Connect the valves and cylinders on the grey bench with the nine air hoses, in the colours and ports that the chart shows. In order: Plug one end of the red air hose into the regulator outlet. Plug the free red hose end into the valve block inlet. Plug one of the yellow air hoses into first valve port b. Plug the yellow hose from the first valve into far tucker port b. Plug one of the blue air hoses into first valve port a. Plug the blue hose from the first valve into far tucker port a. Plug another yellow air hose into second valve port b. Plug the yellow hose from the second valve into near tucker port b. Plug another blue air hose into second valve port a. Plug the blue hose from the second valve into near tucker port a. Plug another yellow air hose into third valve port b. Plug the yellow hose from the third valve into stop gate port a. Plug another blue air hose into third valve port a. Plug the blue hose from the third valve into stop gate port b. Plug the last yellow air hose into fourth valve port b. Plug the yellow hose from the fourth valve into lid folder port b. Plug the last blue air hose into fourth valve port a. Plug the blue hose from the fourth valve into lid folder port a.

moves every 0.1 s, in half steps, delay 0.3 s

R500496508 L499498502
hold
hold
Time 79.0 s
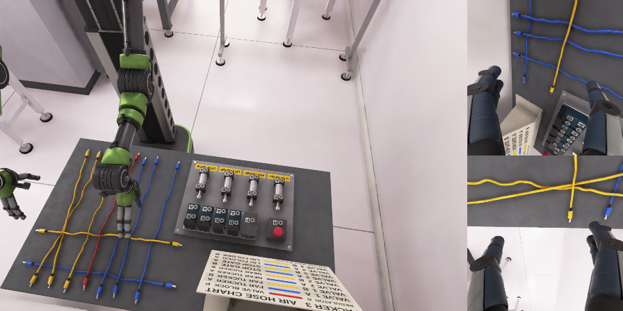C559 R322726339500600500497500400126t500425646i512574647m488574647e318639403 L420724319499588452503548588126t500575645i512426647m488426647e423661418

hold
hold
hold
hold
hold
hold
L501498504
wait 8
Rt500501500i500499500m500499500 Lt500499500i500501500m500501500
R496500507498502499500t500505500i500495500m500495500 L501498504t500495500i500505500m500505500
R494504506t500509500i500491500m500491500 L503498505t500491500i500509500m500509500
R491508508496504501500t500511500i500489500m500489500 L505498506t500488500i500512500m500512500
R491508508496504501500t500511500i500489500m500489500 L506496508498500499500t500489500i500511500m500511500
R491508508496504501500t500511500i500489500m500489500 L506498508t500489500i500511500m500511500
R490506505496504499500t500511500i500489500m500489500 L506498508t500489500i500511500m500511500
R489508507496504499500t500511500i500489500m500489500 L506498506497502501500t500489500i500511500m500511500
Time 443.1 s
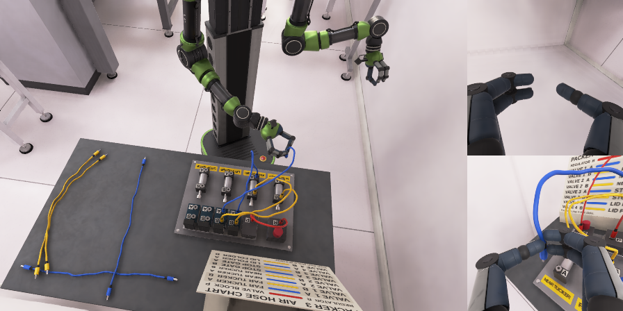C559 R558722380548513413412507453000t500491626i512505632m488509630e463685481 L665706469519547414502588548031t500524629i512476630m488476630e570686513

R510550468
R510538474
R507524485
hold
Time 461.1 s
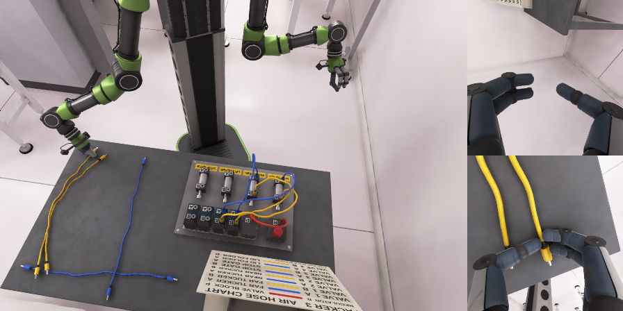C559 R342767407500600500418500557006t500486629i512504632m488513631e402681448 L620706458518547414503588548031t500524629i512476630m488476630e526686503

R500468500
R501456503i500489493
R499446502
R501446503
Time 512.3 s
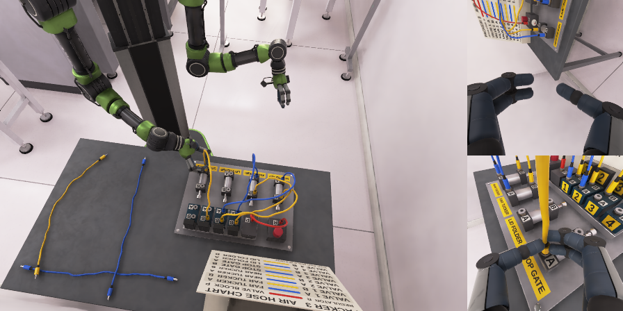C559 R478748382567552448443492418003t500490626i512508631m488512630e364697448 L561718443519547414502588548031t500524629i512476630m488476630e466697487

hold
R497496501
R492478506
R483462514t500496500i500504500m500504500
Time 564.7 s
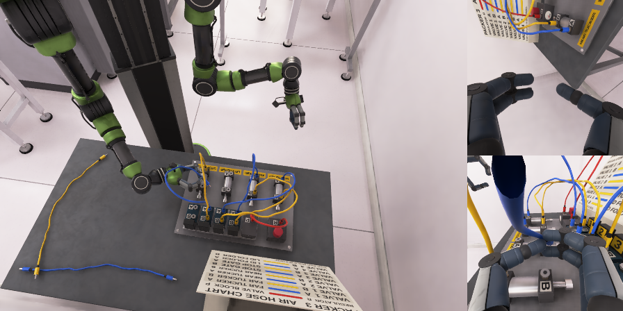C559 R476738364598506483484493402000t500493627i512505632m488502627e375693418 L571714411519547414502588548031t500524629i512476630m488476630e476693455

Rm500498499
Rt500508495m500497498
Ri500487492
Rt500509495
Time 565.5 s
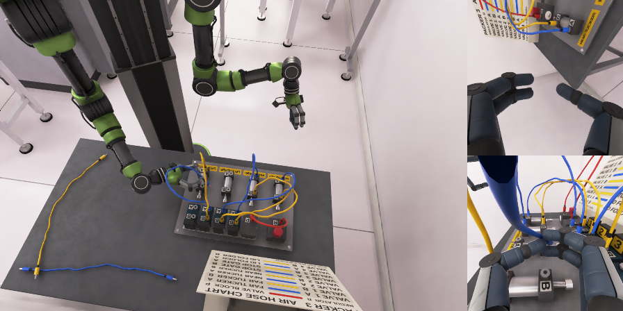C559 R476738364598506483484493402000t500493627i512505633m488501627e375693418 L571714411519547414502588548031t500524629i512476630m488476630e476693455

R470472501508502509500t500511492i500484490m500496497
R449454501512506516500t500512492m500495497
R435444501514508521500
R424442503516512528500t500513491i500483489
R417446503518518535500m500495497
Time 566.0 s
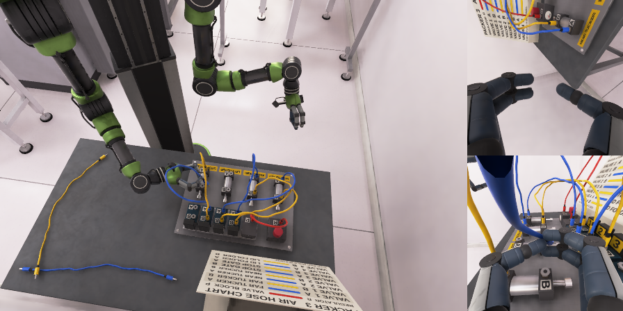C559 R474735364598509483483495402000t500493627i512505633m488501627e372692422 L571714411519547414502588548031t500524629i512476630m488476630e476693455

R413452502519526541500
R410460501519532548500
R412468500517532547500
R419474498514530544500
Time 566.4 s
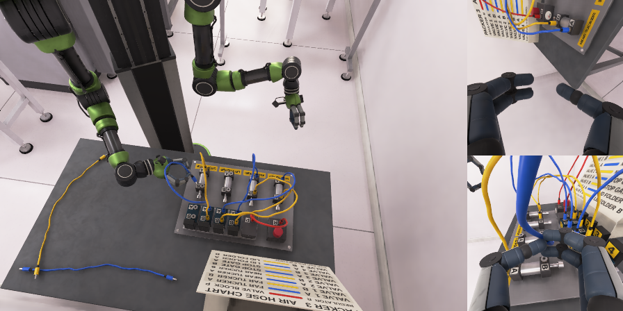C559 R462727364594527478477501403000t500494627i512505633m488500627e368689436 L570714411519547414502588548031t500524629i512476630m488476630e476693455

R440482498511524533500
R465490499506514521500
hold
hold
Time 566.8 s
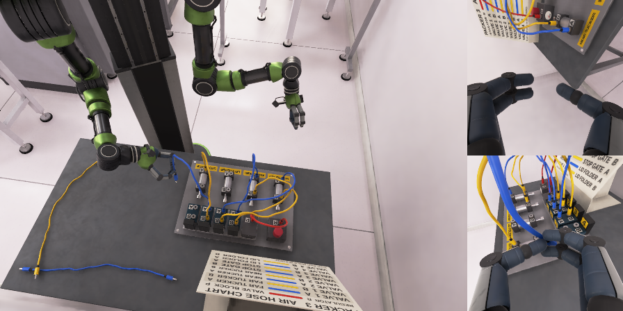C559 R448723363579552467460501408000t500494627i512505633m488500627e366686447 L570714411519547414502588548031t500524629i512476630m488476630e476693455

hold
hold
hold
hold
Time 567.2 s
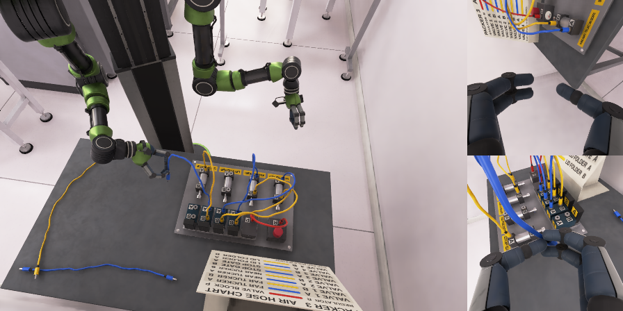C559 R445722363574558464456500410000t500494627i512505633m488500627e366685448 L570714411519547414502588548031t500524629i512476630m488476630e476693455

hold
B495501500
B482505500
L497498503 B468508499
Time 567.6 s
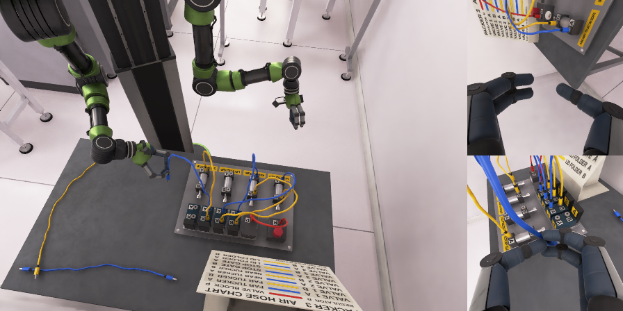C559 R445722363574558464456500410000t500494627i512505633m488500627e366685448 L570714411519547414502588548031t500524629i512476630m488476630e476693455

B461510499
B466509499
B479506500
hold
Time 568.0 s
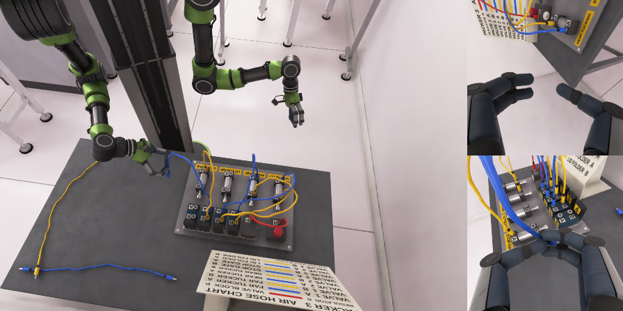C559 R444722370574558465456500410000t500494627i512505633m488500627e364685459 L569714418519548414502587549031t500524629i512476630m488476630e474693466

hold
hold
hold
hold
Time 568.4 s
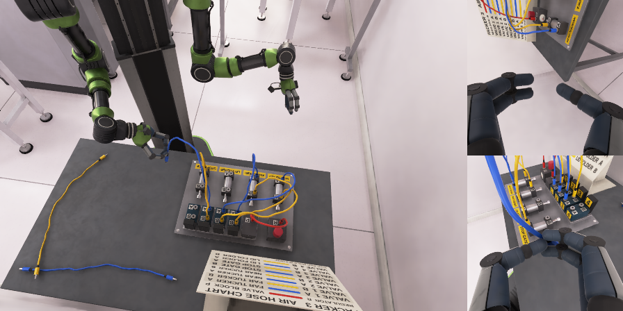C559 R442721382574557464456499410000t500494627i512505633m488500627e364685464 L568713429519546413502588548031t500524629i512476630m488476630e474693472

hold
hold
hold
R500502494
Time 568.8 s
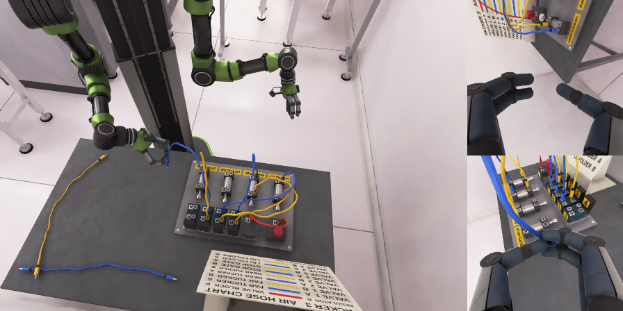C559 R442722379574558464456500410000t500494627i512505633m488500627e364685464 L568714426519547414502587548031t500524629i512476630m488476630e474693471

hold
hold
hold
hold
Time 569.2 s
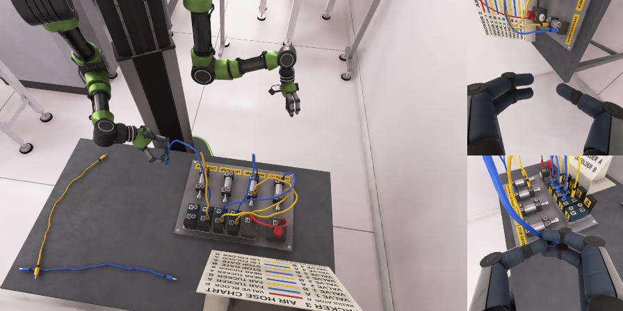C559 R442722379574558464456500410000t500494627i512505633m488500627e364685464 L568714427519547414502588548031t500524629i512476630m488476630e474693471

hold
hold
hold
R484508512508518509500
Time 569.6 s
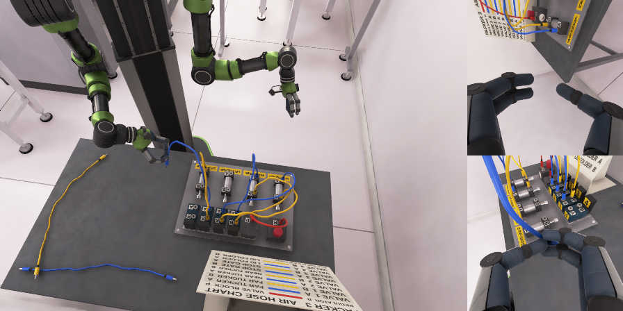C559 R442722379574557464456500410000t500494627i512505633m488500627e364685464 L568714427519547414502588548031t500524629i512476630m488476630e474693471

R467518525515536519500
R451526537523554528500
R446528540524560531500
R442532538526564531500
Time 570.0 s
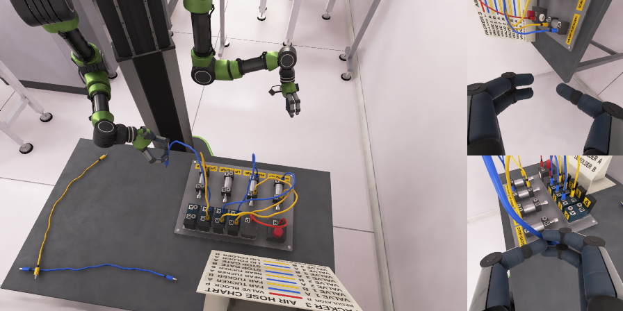C559 R441723380571560462453501412000t500494627i512505633m488500627e361683467 L568714426519547414502588548031t500524629i512476630m488476630e474693471

R443538537528564530500
R444546533533562529500
R446554531538560526500
R447562529543558524500
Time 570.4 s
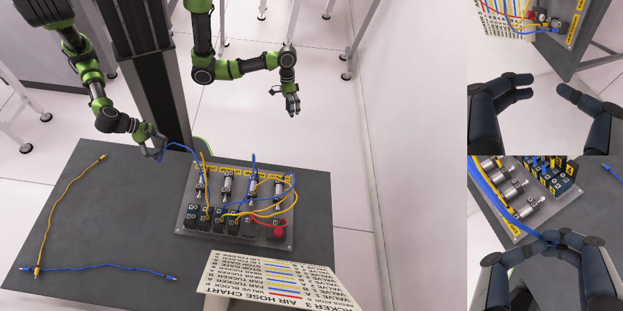C559 R432728386545576453427501432000t500494627i512505633m488500627e347676472 L568714427519547414502588548031t500524629i512476630m488476630e474693471

R447568528548556521500
R449576524552554516500
R450580520557550513500
R453586517555546511500
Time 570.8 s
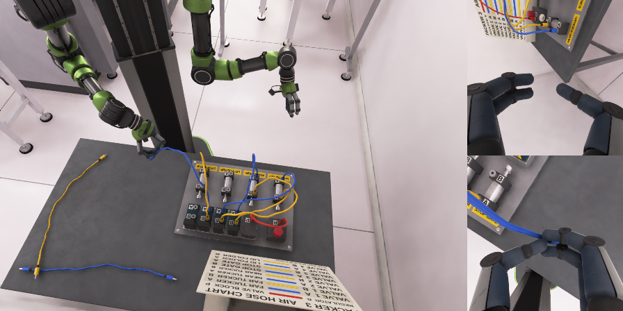C559 R423738391517590460408500460000t500494627i512505633m488500627e340675469 L568714426519547414502588548031t500524629i512476630m488476630e474693471

R460590513552540508500
R472588508538526506500
R484582503522514503500
R493556502t500507495i500490492m500500499
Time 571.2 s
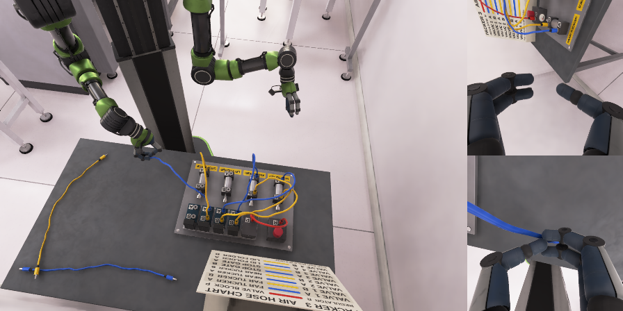C559 R414751395502599487401501487000t500494627i512504633m488500627e351679470 L568714427519547414502588548031t500524629i512476630m488476630e474693471

R496530501502502501500t500497500i500502496m500509502
R497510501t500490502i500510499m500512503
Rt500488503i500511499m500512503
Ri500511500m500510503
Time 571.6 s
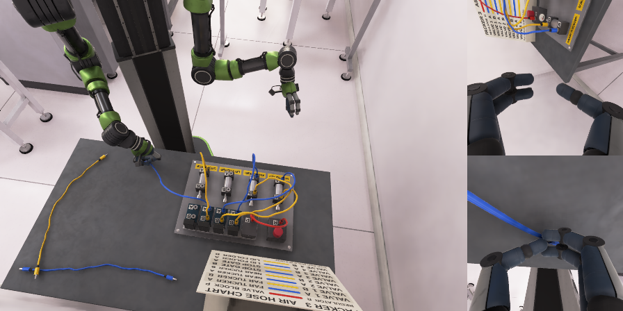C559 R412763395500600500400500496000t500494627i512504633m488501627e356682468 L568714426519547414502588548031t500524629i512476630m488476630e474693471

Rt500496501i500505500m500506501
hold
Rt500497500i500503500m500505500
Rt500494500i500506500m500507500
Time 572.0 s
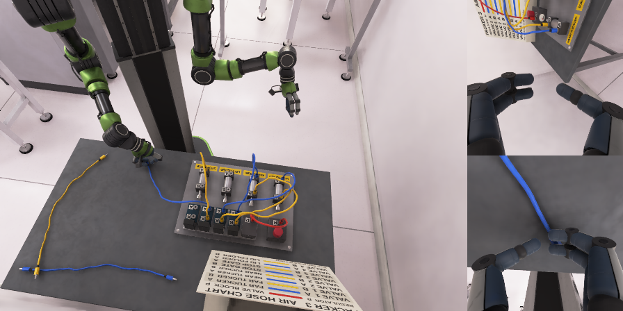C559 R412764396500600500400500496014t500483629i512515631m488514630e356682468 L568714427519547414502588548031t500524629i512476630m488476630e474693471

Rt500494500
hold
hold
hold
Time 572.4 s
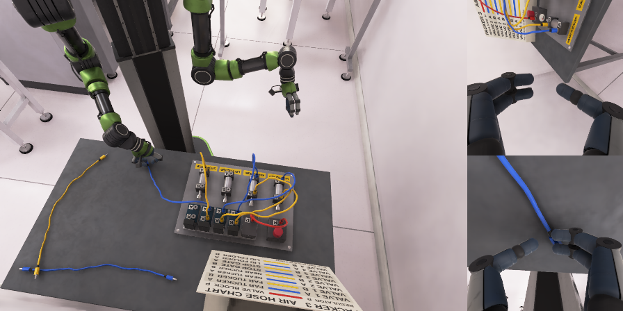C559 R412764396500600500400500496023t500479630i512519631m488520631e356682468 L568714427519547414502588548031t500524629i512476630m488476630e474693471

Rt500496500i500504500m500504500
hold
Ri500504500
hold
hold
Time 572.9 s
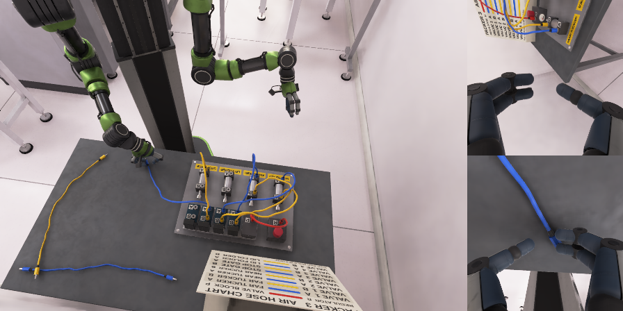C559 R412764396500600500400500496031t500475630i512523631m488524631e356682468 L568714427519547414502588548031t500524629i512476630m488476630e474693471

hold
R500488500500484500500t500502499i500499499m500499499
R498478499500468500500t500504498i500496499m500497499
R495472496500454500500t500502499i500499499m500499499
R492474491500448500500t500504498i500497499m500497499
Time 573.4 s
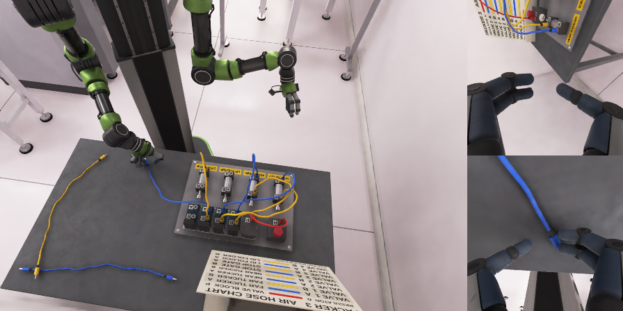C559 R412764396500600500400500495036t500473630i512526631m488526631e356682468 L568714427519547414502588548031t500524629i512476630m488476630e474693471

R489480488500444500500t500499501i500500501m500501500
R488484484502448501500t500501500i500498500m500499500
R489490488502462501500t500499502i500500501m500500501
hold
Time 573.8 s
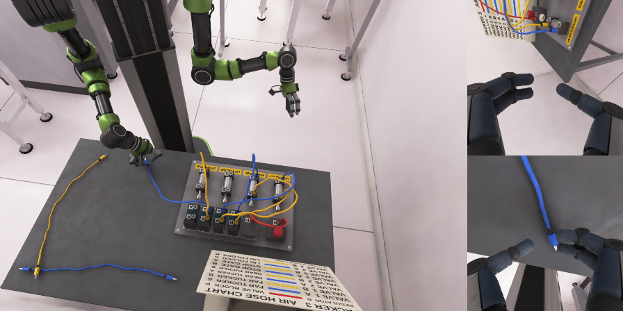C559 R411759394500600499405500468030t500477628i512523630m488524630e360684466 L568714427519547414502588548031t500524629i512476630m488476630e474693471

Rt500499501
hold
hold
R497512501
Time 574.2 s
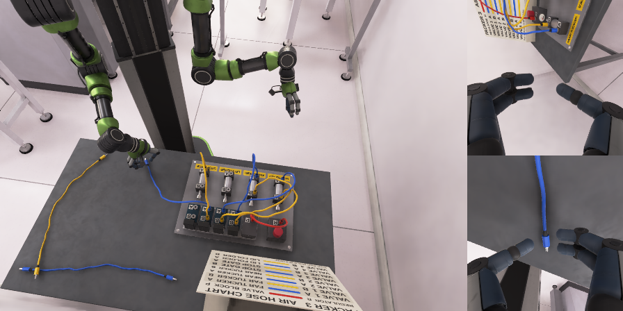C559 R410758393500600500412500453031t500476630i512523631m488524630e363685463 L568714426519547414502588548031t500524629i512476630m488476630e474693471

R497524501
R497534501500502500500
R498534499
R497532501
R500530500
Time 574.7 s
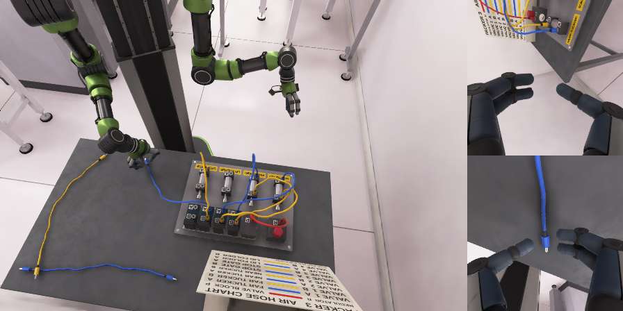C559 R409760393500600500412500453031t500475630i512523631m488524630e363685463 L568714427519547414502588548031t500524629i512476630m488476630e474693471

R499524502
R500518500
R497512501
hold
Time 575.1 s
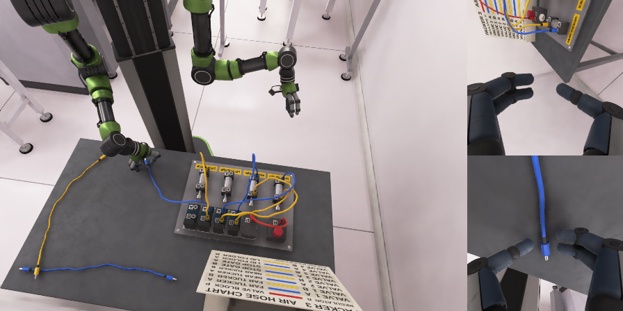C559 R409766393500600500411500454031t500475630i512523631m488524630e364686462 L568714426519547414502588548031t500524629i512476630m488476630e474693471

hold
hold
Rt500504500i500496500m500496500
Rt500505500i500495500m500495500
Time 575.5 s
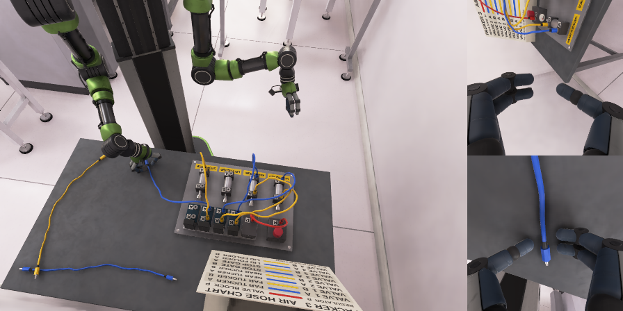C559 R410767393500600500411500454031t500475629i512523631m488524630e364686461 L568714427519547414502588548031t500524629i512476630m488476630e474693471

Ri500495500m500495500
Rt500504500i500495500m500495500
Rt500504501i500495500m500495500
Rt500504501i500495500m500495500
Rt500504501i500495500m500495500
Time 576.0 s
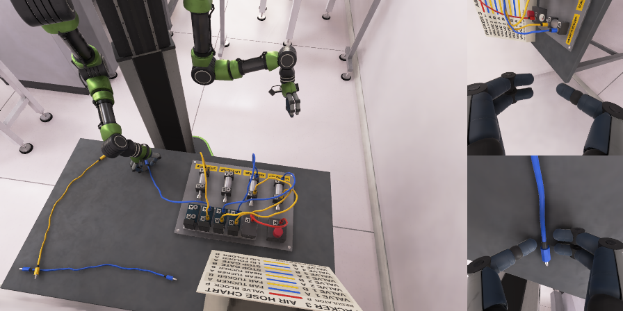C559 R409768393500600500411500454021t500480629i512518631m488518630e364686461 L568714427519547414502588548031t500524629i512476630m488476630e474693471

Rt500504500i500495500m500495500
Rt500505500i500495500m500495500
Rt500505500i500495500m500495500
Rt500499501i500495500m500501500
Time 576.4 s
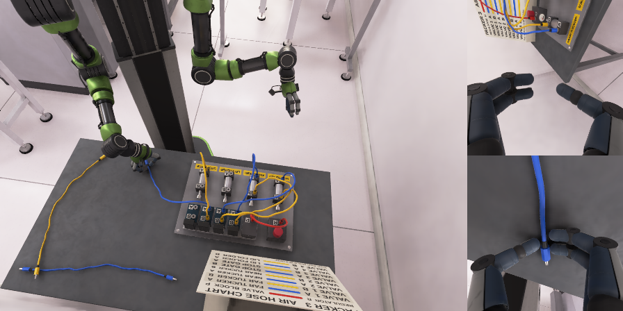C559 R409767393500600500411500454010t500485629i512513631m488513631e364686461 L568714427519547414502588548031t500524629i512476630m488476630e474693471

Ri500495500m500501500
Rt500498500i500494499
Ri500494499
R500500500i500494499
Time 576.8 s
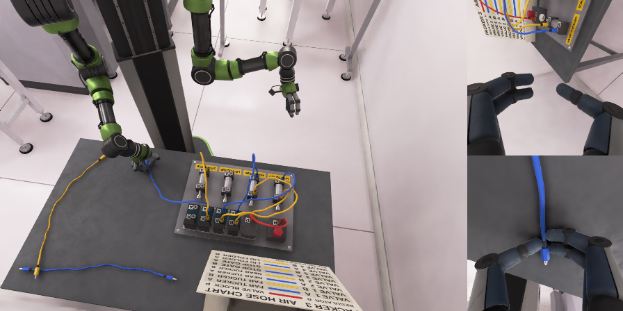C559 R409767393500600500411500454006t500487629i512508631m488512631e364686461 L568714427519547414502588548031t500524629i512476630m488476630e474693471

Ri500499499m500499499
Rt500506497i500496497m500494497
R499492502t500512492i500492493m500490494
R499484502498500499500t500516489i500488492m500487493
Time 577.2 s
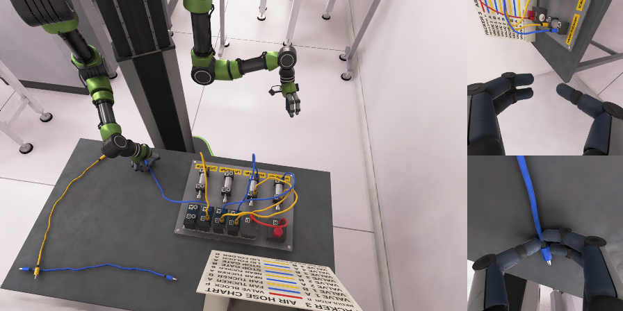C559 R409767393500600500411500454006t500485629i512504631m488513631e364686461 L568714426519547414502588548031t500524629i512476630m488476630e474693471

R500468500491500495500
R501456498482500490500t500514491
R501448496477500487500
R502446492475500486500
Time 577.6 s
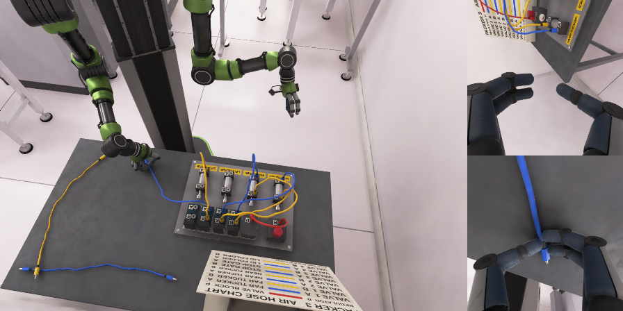C559 R410765393500600499411500454001t500489627i512504630m488509629e363686462 L568714426519547414502588548031t500524629i512476630m488476630e474693471

R502460492480500490500t500511493i500488492
hold
hold
Rt500511493
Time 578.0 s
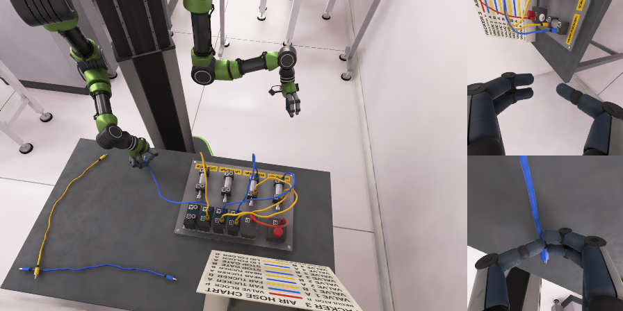C559 R410757392507599487411500454000t500491626i512505631m488509630e362682470 L568714427519547414502588548031t500524629i512476630m488476630e474693471

hold
hold
hold
hold
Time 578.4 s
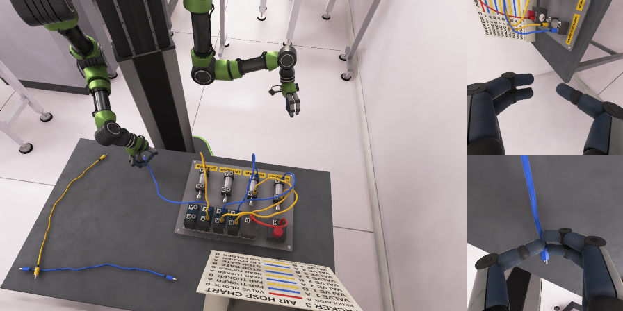C559 R410756391508598484411500454000t500491626i512505631m488509630e362681471 L568714426519547414502588548031t500524629i512476630m488476630e474693471

hold
hold
hold
Ri500487491
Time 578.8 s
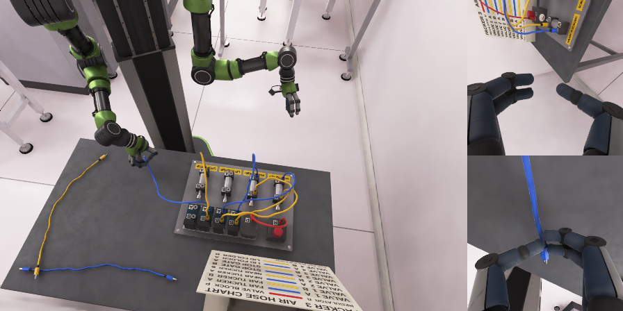C559 R410757391508598484411500454000t500491626i512505631m488509630e362681471 L568714427519547414502588548031t500524629i512476630m488476630e474693471

R504494508
R517484526495496496500
R534472546489492495500
R549462565484488491500
R556456574480486490500
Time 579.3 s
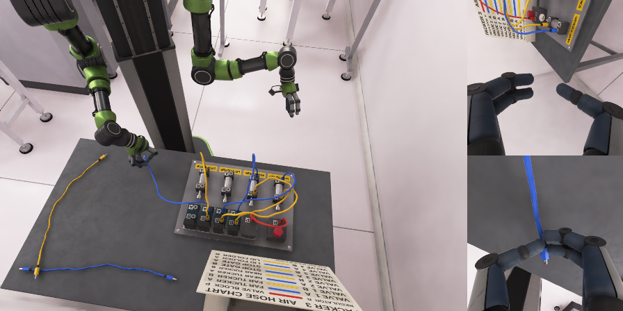C559 R411756392509598484412500453000t500491626i512505632m488509630e360681471 L568714426519547414502588548031t500524629i512476630m488476630e474693471

R563454574481486488500
R566456569483484488500
R575458563483484486500
R586458560483482486500m500489494
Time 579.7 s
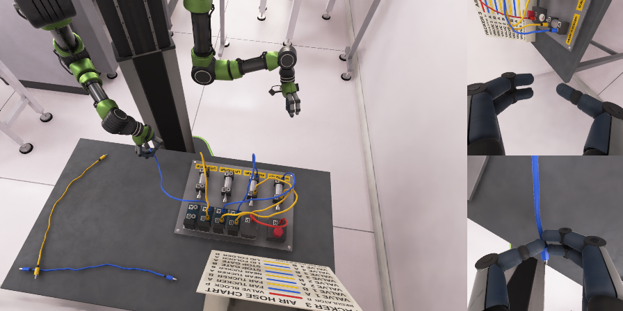C559 R420749403514596475415499448000t500491626i512505632m488509630e339675467 L568714427519547414502588548031t500524629i512476630m488476630e474693471

R595458559484480484500
R602460557486478485500
R605464552488478486500
R607466546488478486500
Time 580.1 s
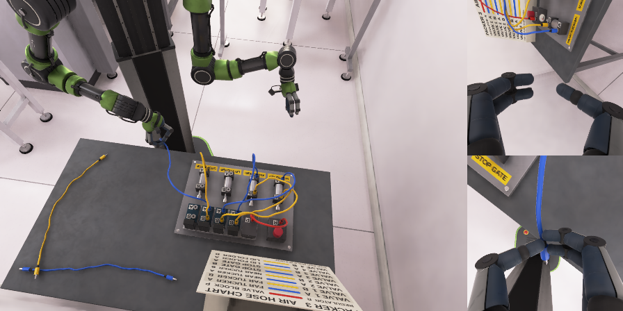C559 R432743412523592468420499440000t500491626i512505632m488509630e324676442 L568713426519547414502588548031t500524629i512476630m488476630e474693471

R599470539487480488500
R588474534489482488500m500489493
R562480523492486491500
hold
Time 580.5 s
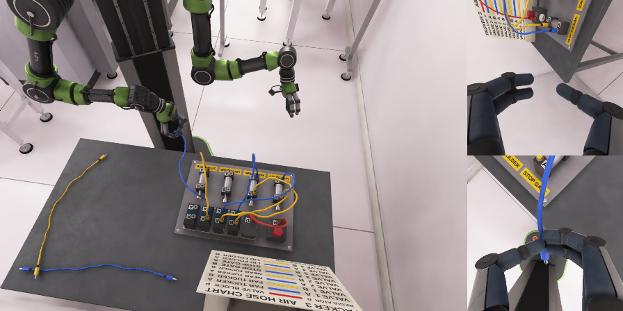C559 R450737419534587465428500431000t500491626i512505632m488509630e332682428 L568714426519547414502588548031t500524629i512476630m488476630e474693471

hold
hold
hold
hold
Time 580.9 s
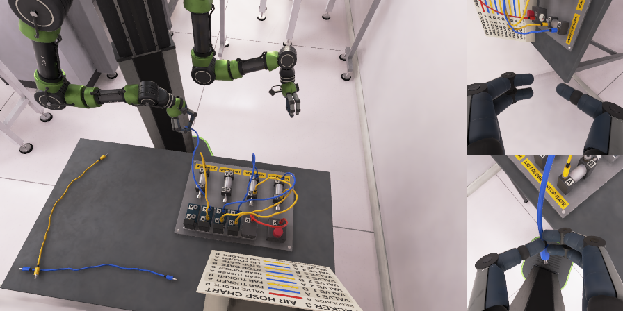C559 R458735422539585464432500427000t500491626i512505632m488509630e338685426 L568714426519547414502588548031t500524629i512476630m488476630e474693471

R500500500
Rt500511494
R500498500
R490486486494496494500
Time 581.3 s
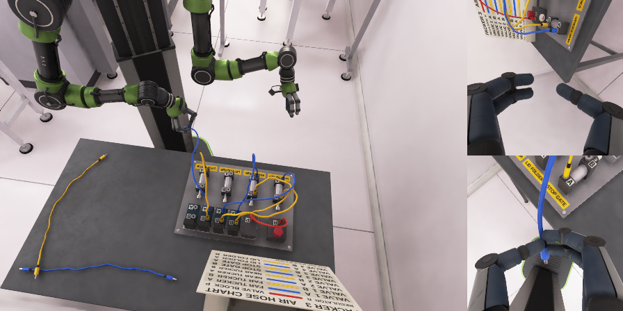C559 R458735422539585464432500427000t500491626i512504632m488509630e338685426 L568714426519547414502588548031t500524629i512476630m488476630e474693471

R479472468488488486500
R469458446480480477500
R463450432474474469500
R465450424473472466500
R469454423473472464500
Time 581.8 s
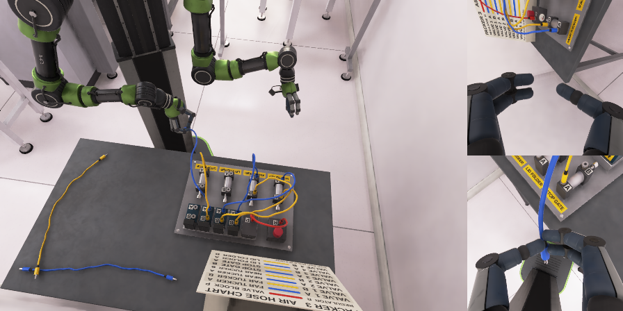C559 R456732418546581462436501423000t500491626i512504632m488510630e333682429 L568714426519547414502588548031t500524629i512476630m488476630e474693471

R480460423475472465500
R489466421480472464500
R497472417482472465500
R504480407483470461500
